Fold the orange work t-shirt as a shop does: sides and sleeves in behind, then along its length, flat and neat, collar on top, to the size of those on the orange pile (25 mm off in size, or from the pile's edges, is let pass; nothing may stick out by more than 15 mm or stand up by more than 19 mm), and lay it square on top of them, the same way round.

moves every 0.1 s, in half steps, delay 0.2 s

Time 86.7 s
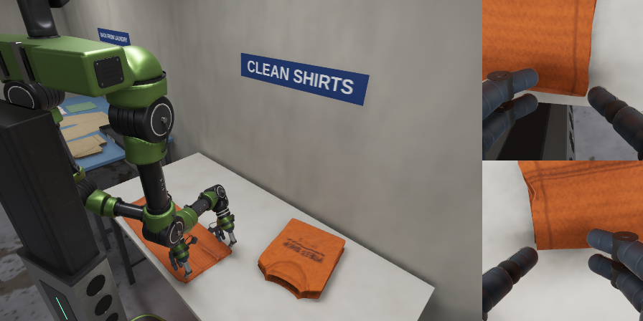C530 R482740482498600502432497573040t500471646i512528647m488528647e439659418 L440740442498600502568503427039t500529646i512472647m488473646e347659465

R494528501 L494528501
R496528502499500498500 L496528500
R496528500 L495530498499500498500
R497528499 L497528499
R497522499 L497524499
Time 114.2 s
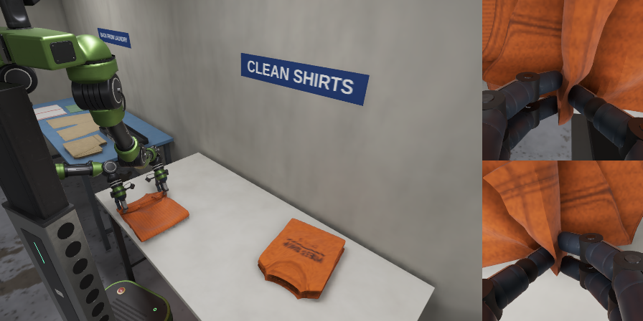C530 R387743583497600503432496573000t500486644i512504646m488503647e383648517 L345743543497600503568504427002t500512645i512492647m488492647e268656508

R495500504 L494500502497500497500
R492500508497500497500 L492500506
R491500508497500497500 L491502508497500497500
R491500508497500497500 L491502508497500497500
R490500507 L492502508
R493500503499500498500
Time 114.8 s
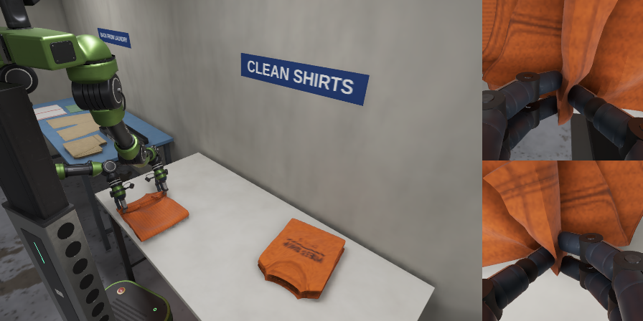C530 R386743584499600501432498573000t500486644i512504646m488503647e382645521 L343743544499600501568502427002t500512645i512492647m488492647e268656507

R496500502
hold
hold
hold
R499500498m500478487 L498498501i500521489
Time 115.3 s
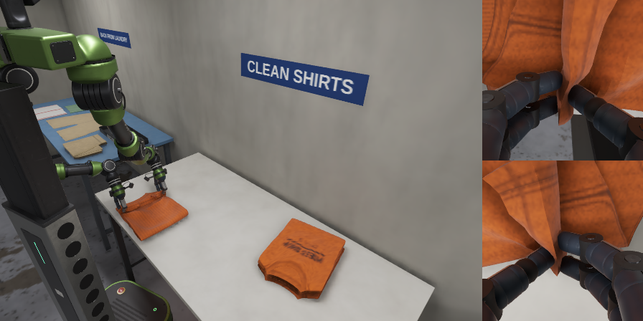C530 R385744585500600501432499573000t500486644i512504646m488503647e381644523 L343744545499600500568501427002t500512645i512492647m488492647e269656506

R498500501t500518491i500489493m500487491 L496498502t500482491i500513493m500513493
R494498502t500502498i500506498m500505497 L494500502t500499498i500497498m500497498
R495498504t500491501i500517500m500518499 L494500502t500511500i500486500m500486500
R495498504t500488502i500518501m500519500 L494500502t500513501i500485500m500485500
R495498504t500488502i500515501m500516501 L495500504t500513502i500487501m500486501
R494498502t500495501i500507501m500507501 L495498504t500506500i500494500m500494500
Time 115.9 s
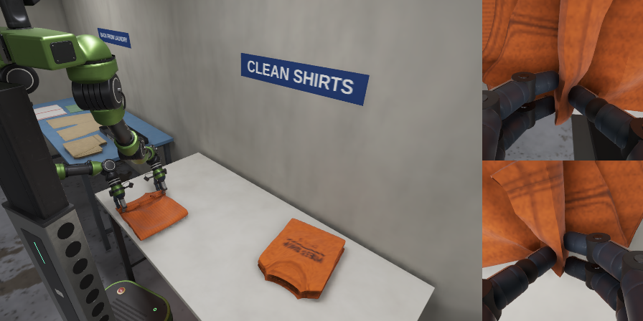C530 R384744586500600501432499573014t500483644i512514646m488513646e381643525 L342744546500600500568501427015t500517644i512485646m488485646e269656506

R494498502t500499500i500501500 L495498504t500501500i500499500m500499500
R494500502t500501500 L495498504
R495500504m500499500 L494500502
R492498508 L492500506t500499500
R488496512 L487498510
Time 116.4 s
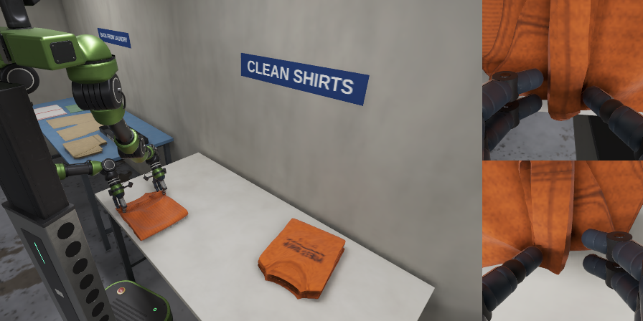C530 R383744587500600500432500573031t500475646i512523647m488524647e380642527 L341744547500600500568500427031t500525645i512476646m488476647e270656505

R484496513 L483498516
R481496517503500501500 L482498519503500501500
R480496519503500503500 L480498519503500503500
R480496519504500505500 L480498519504500505500
R482496519504500505500 L482496519504500505500
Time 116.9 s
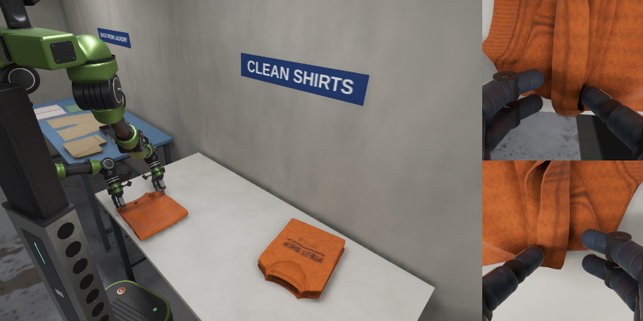C530 R380744590500600501432499573030t500476646i512523647m488523647e378637533 L338744550499600501568501427030t500524645i512477646m488477647e271656504

R483496516504500505500 L483498516506500504500
R486496513 L486498513
L489498509503500503500
R494496502e494476522 L493498505
Re498486512
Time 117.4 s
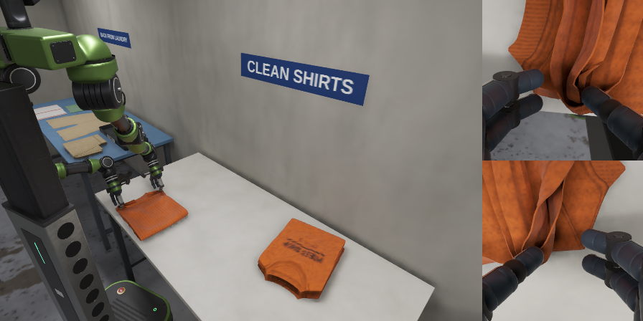C530 R377743594497600504432495573030t500476646i512523647m488523647e376630540 L334743554497600504568505427030t500524645i512477646m488477647e272656503

hold
hold
hold
hold
hold
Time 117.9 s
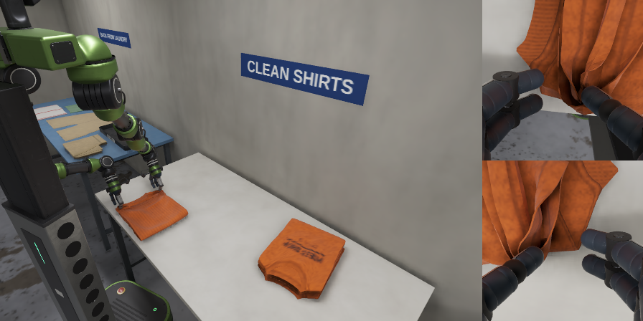C530 R376743594497600504432495573030t500476646i512523647m488523647e376628541 L334743554496600504568506427030t500524645i512477646m488477647e272656503

R500494500503500501500e505530472 L499494498
R500486500503500503500e512558441 L500486500503500501500
R499472498507500506500 L500472500504500505500
R499458494508500508500 L499460498508500508500
R502450490510500509500 L502452495510500509500
R506448489511500511500 L505450491511500511500
R512450486511500511500 L512450486511500511500
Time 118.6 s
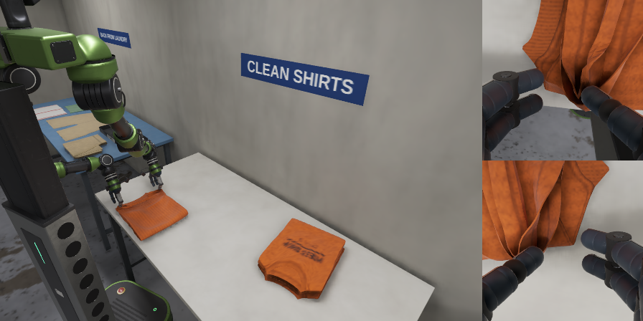C530 R376739595494600507432491573030t500476646i512523647m488523647e379642526 L333739555494600507568509427030t500524645i512477646m488477647e270655502

R516452482511500511500 L514452483511500511500
R522454475511500511500 L521454478511500511500
R525456472511500511500 L526456474510500509500
R523464473 L524464475508500508500
R517474480507500506500 L517474480507498506500
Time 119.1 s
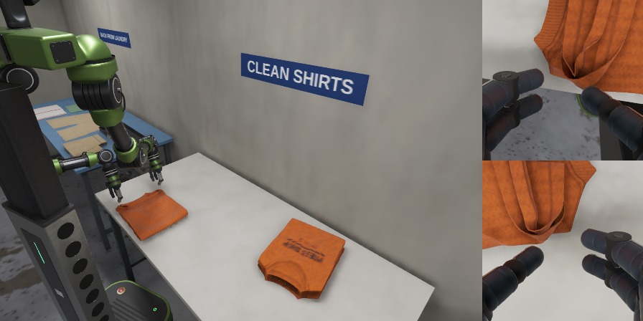C530 R378729592487598514433480571030t500476646i512523647m488523647e383651511 L336729552487598515567520428030t500524645i512477646m488477647e265654505

R510486487503500503500 L510486487
hold
L503498497500500500500
hold
hold
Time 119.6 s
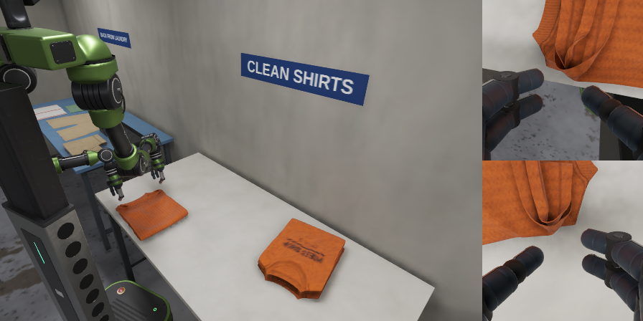C530 R381725589483597518434476571030t500476646i512523647m488523647e384653506 L338725549483597518567525430030t500524645i512477646m488477647e263655507

hold
R502498495t500495500i500505500m500505500 L501498497500502500500t500509500i500491500m500491500
R506498493 L504500498500506500500t500517500i500483500m500483500
R513498486 L506500499500510500500t500524500i500476500m500476500
R519498479 L511502500500514500500t500526500i500473500m500473500
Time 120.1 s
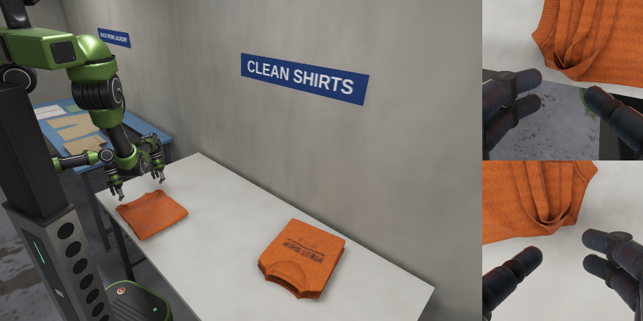C530 R381725588483597518434476571037t500472646i512526647m488526647e384653506 L339725549484597518566524429045t500532646i512470647m488470647e263655507

R526500469 L516502502500520500500t500524500i500476500m500476500
R532502463 L520504502500526500500
R540502457499500498500 L525504502500532500500
R545502453 L528506503500536500500
R546502450 L530506505499538498500
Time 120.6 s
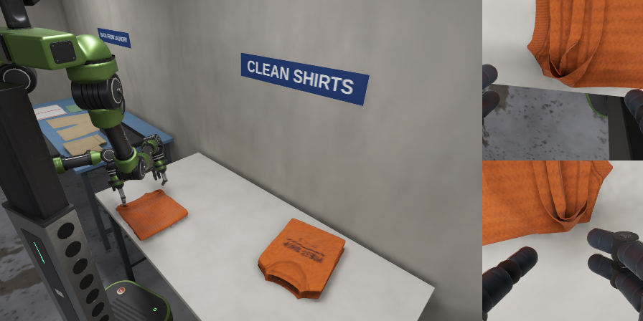C530 R387725583484597518434476571040t500471646i512528647m488528647e386655500 L342726550486597520555524420106t500562646i512439647m488439647e266656510

R548504449497500499500 L530508505497540499500
R548504449 L530508505497540499500
R546504450 L530510505497540499500
R546506450499500498500 L530510505497538499500
R544506451498500496500 L530512505497538499500
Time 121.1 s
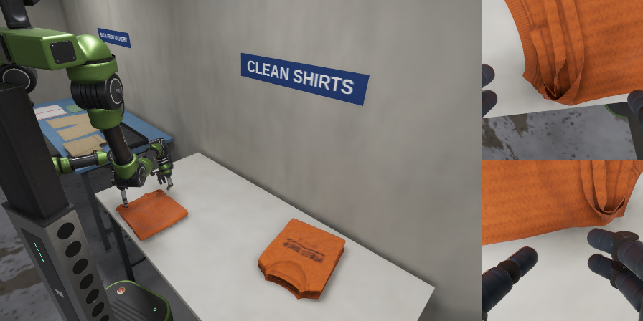C530 R396726573484597517433477571040t500471646i512528647m488528647e388657491 L348727551493597522531523408107t500563646i512438647m488438647e272657513

R546506450 L530512505498538501500
R544506451 L530512505497538499500
R542508452497500499500 L530512505496538500500
R542510452497500497500 L532512504496538500500
R543510453 L532514504494538501500
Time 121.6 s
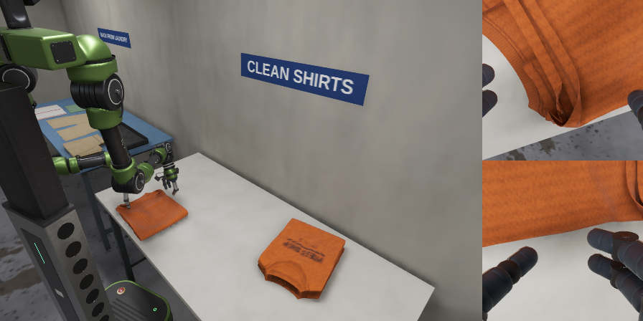C530 R406727563485598516433478571040t500471646i512528647m488528647e388659482 L355730552499598521505521402107t500563646i512438647m488438647e279659517

R542512452 L530516505492538501500
R541512454498500496500 L530516505492538501500
R541516454 L530518505490538502500
R540518455497500497500 L532518504490538502500
R540518455497500497500 L533520506488538503500
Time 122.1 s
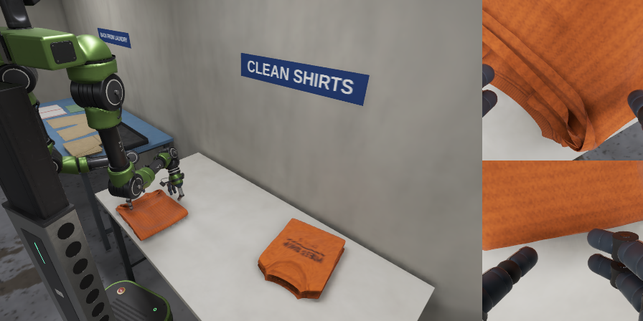C530 R415730554487598514433481571040t500471646i512528647m488528647e388659476 L361734553503599515479516404107t500563646i512438647m488438647e288659522

R540520455496500495500 L533522506489538505500
R538520456 L531522506487538505500
R535520459 L530520505487534505500
R532518463497500497500 L528518503487532505500
R526516469 L522516501492526506500
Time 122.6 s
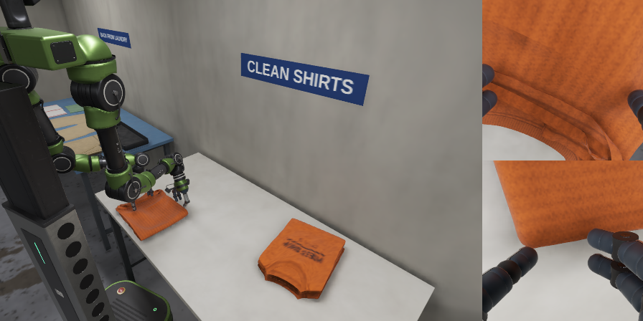C530 R423734545489599512432483572040t500471646i512528647m488528647e387659472 L368738555503600506454507412107t500563646i512438647m488438647e301658529

R520512476 L516514502493522505500
R514508481498500496500 L512510502495516504500
R510504487 L507506501
hold
L502500499500502500500
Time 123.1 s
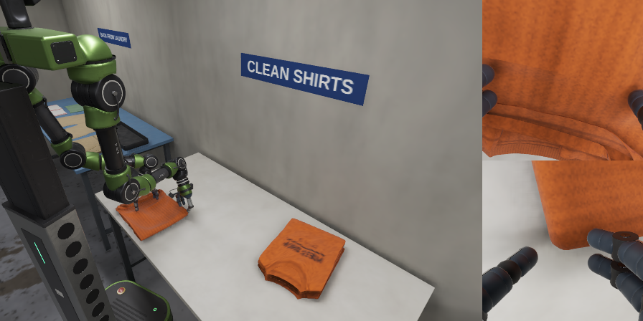C530 R427737540490599510432486572040t500471646i512528647m488528647e386659471 L372741555500600501441501419107t500563646i512438647m488438647e309656533

R499500498
hold
L497500499
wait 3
R497498499 L496498500
hold
hold
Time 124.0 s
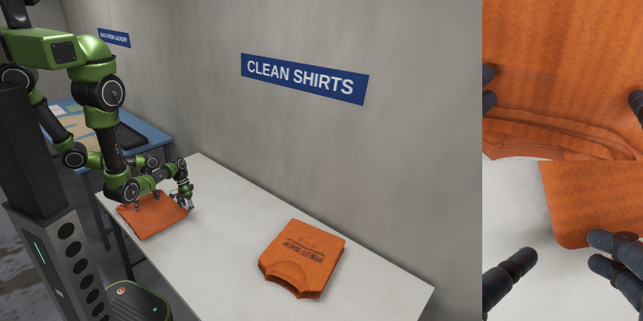C530 R428737540491599510432486572040t500471646i512528647m488528647e386659471 L372741555500600501440501420107t500563646i512438647m488438647e310656533

hold
R496502500 L497502499
R494506502
R492514506 L498506501500502500500
R490522507 L498508501
R490526507 L498510501
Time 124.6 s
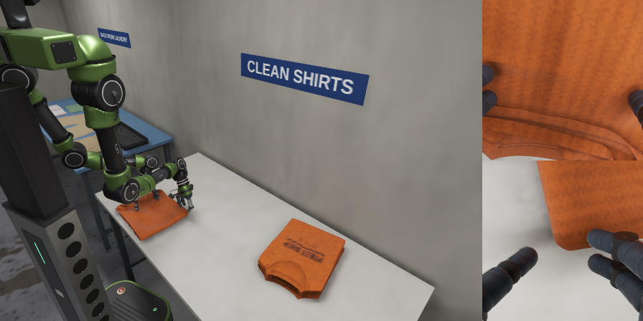C530 R427738541491599510432486572040t500471646i512528647m488528647e386659471 L372742555500600501440500420107t500563646i512438647m488438647e310656533

R492528506 L498512501500502500500
R495530504 L496512500500504500500
R496530502 L496512500
R496530500 L497512499
R497530499 L498512501500502500500
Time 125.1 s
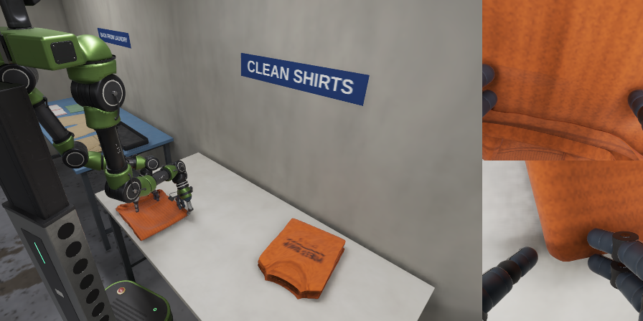C530 R426743542491599510432486572040t500471646i512528647m488528647e387659473 L372744555500600500439500421107t500563646i512438647m488438647e311656533

R497524499 L498510501
R498516501
R497510499
hold
R499502498
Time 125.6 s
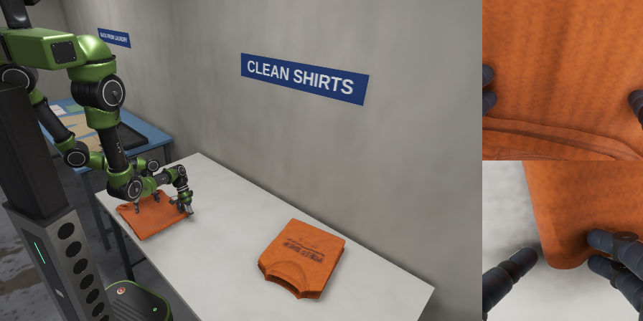C530 R426748542491599510432486572040t500471646i512528647m488528647e388659475 L371746556500600500438500422107t500563646i512438647m488438647e312655534

hold
hold
Rm500501500 L496500502
L495502504
L489502509
Ri500501500 L484502513
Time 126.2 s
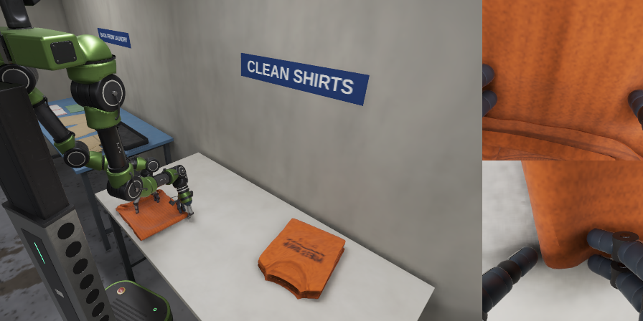C530 R426749542490599511432486572040t500471646i512528647m488528647e388659475 L371746556500600500438500422107t500563646i512438647m488438647e312655534

L479502518
L476502521
L473500524
L472500527
L472500527
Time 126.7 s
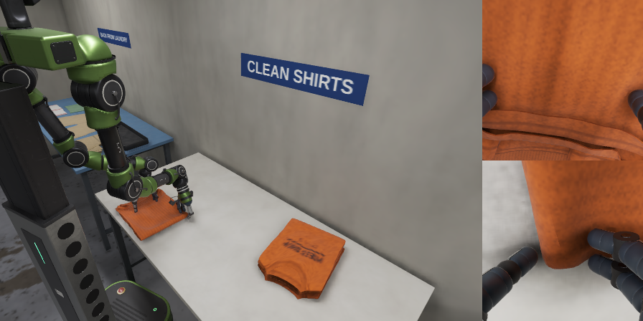C530 R426749542490599511432486572040t500471646i512528646m488528647e388659475 L368747560500600500438500422107t500563646i512438647m488438647e310656534

L472500527
L473500524
L473498524
L475498524
L476498521
